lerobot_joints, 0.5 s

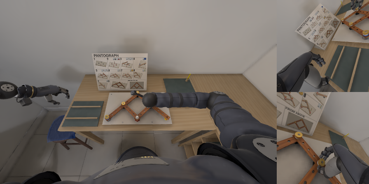R joints 53 36 -84 121 23 -108 113, 443 -148 69, 0 0 -100, 81 -59 0, 24, tips 16 28 124, 24 68 125, 6 67 124, -10 42 56, -22 42 51. L joints 100 80 -118 95 116 -41 -43, 502 414 150, 0 -1 -100, -74 68 0, 41, tips 15 -19 124, 24 -75 125, 6 -75 125, -10 -40 65, -21 -39 59. Torso joints 737. Base. Head -9 53. Camera 125 -9 640, 60 -9 -80, -15 -99 0
{"right_j1.pos": 52.9, "right_j2.pos": 36.3, "right_j3.pos": -84.0, "right_j4.pos": 120.7, "right_j5.pos": 22.7, "right_j6.pos": -107.6, "right_j7.pos": 113.3, "right_grip.pos": 25, "right_thumb_x.pos": 16.2, "right_thumb_y.pos": 27.7, "right_thumb_z.pos": 123.8, "right_index_x.pos": 24.1, "right_index_y.pos": 67.5, "right_index_z.pos": 125.1, "right_middle_x.pos": 5.9, "right_middle_y.pos": 66.7, "right_middle_z.pos": 124.4, "right_ring_x.pos": -9.6, "right_ring_y.pos": 41.7, "right_ring_z.pos": 56.1, "right_little_x.pos": -21.9, "right_little_y.pos": 42.0, "right_little_z.pos": 50.7, "left_j1.pos": 100.4, "left_j2.pos": 80.3, "left_j3.pos": -118.0, "left_j4.pos": 94.8, "left_j5.pos": 116.2, "left_j6.pos": -41.5, "left_j7.pos": -43.3, "left_grip.pos": 43, "left_thumb_x.pos": 14.9, "left_thumb_y.pos": -18.9, "left_thumb_z.pos": 123.9, "left_index_x.pos": 23.8, "left_index_y.pos": -75.1, "left_index_z.pos": 125.3, "left_middle_x.pos": 6.4, "left_middle_y.pos": -74.9, "left_middle_z.pos": 125.2, "left_ring_x.pos": -9.5, "left_ring_y.pos": -40.3, "left_ring_z.pos": 65.5, "left_little_x.pos": -21.1, "left_little_y.pos": -38.8, "left_little_z.pos": 59.4, "t1.pos": 736.9, "forward.pos": 0.0, "left.pos": 0.0, "turn_left.pos": 0.0, "pan.pos": -8.5, "tilt.pos": 52.7}

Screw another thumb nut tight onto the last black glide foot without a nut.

{"right_j1.pos": 63.2, "right_j2.pos": 56.0, "right_j3.pos": -95.3, "right_j4.pos": 125.0, "right_j5.pos": 27.9, "right_j6.pos": -55.8, "right_j7.pos": 63.2, "right_grip.pos": 29, "right_thumb_x.pos": 15.2, "right_thumb_y.pos": 25.7, "right_thumb_z.pos": 123.8, "right_index_x.pos": 24.1, "right_index_y.pos": 69.0, "right_index_z.pos": 125.1, "right_middle_x.pos": 5.9, "right_middle_y.pos": 68.9, "right_middle_z.pos": 124.4, "right_ring_x.pos": -10.1, "right_ring_y.pos": 41.3, "right_ring_z.pos": 62.0, "right_little_x.pos": -21.6, "right_little_y.pos": 40.6, "right_little_z.pos": 54.5, "left_j1.pos": 100.4, "left_j2.pos": 80.3, "left_j3.pos": -118.0, "left_j4.pos": 94.8, "left_j5.pos": 116.2, "left_j6.pos": -41.6, "left_j7.pos": -43.3, "left_grip.pos": 43, "left_thumb_x.pos": 15.0, "left_thumb_y.pos": -18.7, "left_thumb_z.pos": 123.9, "left_index_x.pos": 23.8, "left_index_y.pos": -75.4, "left_index_z.pos": 125.2, "left_middle_x.pos": 6.4, "left_middle_y.pos": -75.0, "left_middle_z.pos": 125.1, "left_ring_x.pos": -9.6, "left_ring_y.pos": -40.3, "left_ring_z.pos": 65.2, "left_little_x.pos": -21.4, "left_little_y.pos": -39.5, "left_little_z.pos": 58.7, "t1.pos": 736.4, "forward.pos": 0.0, "left.pos": 0.0, "turn_left.pos": 0.0, "pan.pos": -8.5, "tilt.pos": 52.7}
